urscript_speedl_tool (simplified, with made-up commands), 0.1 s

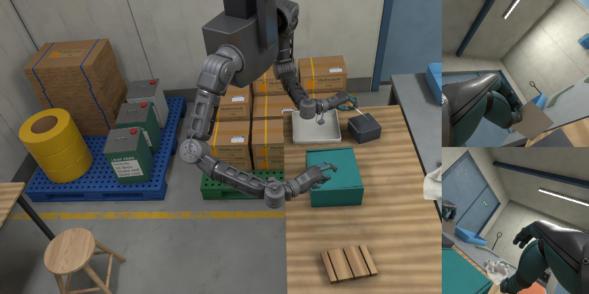R 222 1131 938, 70 64 31, 61 -77 20, 76, tips 15 1 124, 24 92 125, 6 92 125, -10 41 67. L 434 1175 1372, 74 65 17, -63 76 -15, 0, tips 15 -39 124, 23 -52 125, 7 -51 125, -10 -41 59. Base. Camera 2227, -10 69 71, 99 15 0

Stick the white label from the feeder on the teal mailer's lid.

right: speedl(in_tool([0.000, 0.000, 0.000, 0.00, 0.00, 0.00]), a=5)
right: rq_move(55)
right: set_thumb([0.000, 0.000, 0.000])
right: set_index([0.000, 0.000, 0.000])
right: set_middle([0.000, 0.000, 0.000])
right: set_ring([0.000, 0.000, 0.000])
left: speedl(in_tool([0.091, 0.016, -0.071, 0.01, 0.54, 0.40]), a=5)
left: rq_move(255)
left: set_thumb([0.000, 0.000, 0.000])
left: set_index([0.000, 0.000, 0.000])
left: set_middle([0.000, 0.000, 0.000])
left: set_ring([0.000, 0.000, 0.000])
set_base([0.000, 0.000, 0.00])
